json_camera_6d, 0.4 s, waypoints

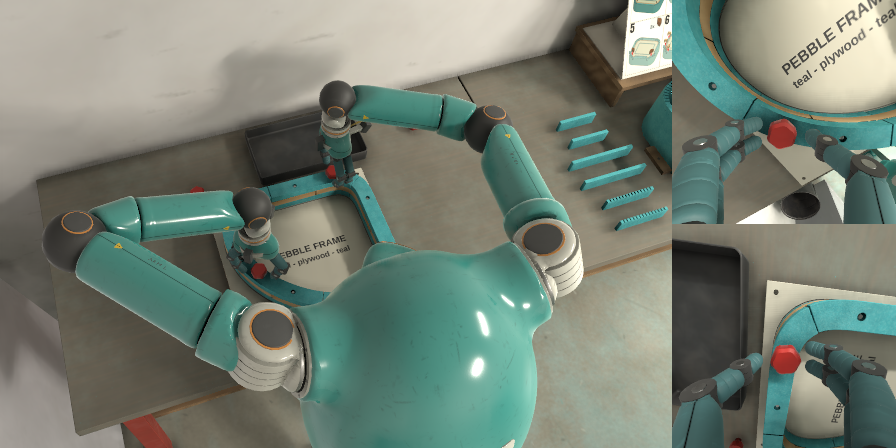R -6 -124 1506, -4 51 86, 49 76 -43, 46, tips 0 -32 145, 12 31 146, -12 31 147. L -156 91 1369, -4 51 86, 94 32 -15, 47, tips 0 32 145, 12 -31 147, -12 -32 147. Base. Camera 1325, 4 -51 -86
{"right": {"position": [-0.006, -0.124, 1.506], "rotation": [0.872, -0.403, 0.279, 0.488, 0.760, -0.430], "gripper": 0.046, "thumb": [0.000, -0.032, 0.145], "index": [0.012, 0.031, 0.146], "middle": [-0.012, 0.031, 0.147]}, "left": {"position": [-0.156, 0.091, 1.369], "rotation": [0.348, -0.800, 0.488, 0.937, 0.316, -0.149], "gripper": 0.047, "thumb": [0.000, 0.032, 0.145], "index": [0.012, -0.031, 0.147], "middle": [-0.012, -0.032, 0.147]}, "base": [0.000, 0.000, 0.000]}

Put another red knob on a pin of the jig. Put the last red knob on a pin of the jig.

{"right": {"position": [-0.004, -0.130, 1.497], "rotation": [0.872, -0.403, 0.279, 0.489, 0.759, -0.429], "gripper": 0.047, "thumb": [0.000, -0.033, 0.145], "index": [0.012, 0.032, 0.147], "middle": [-0.012, 0.032, 0.147]}, "left": {"position": [-0.158, 0.084, 1.360], "rotation": [0.348, -0.800, 0.488, 0.937, 0.316, -0.149], "gripper": 0.048, "thumb": [0.000, 0.033, 0.145], "index": [0.012, -0.033, 0.147], "middle": [-0.012, -0.032, 0.147]}, "base": [0.000, 0.000, 0.000]}
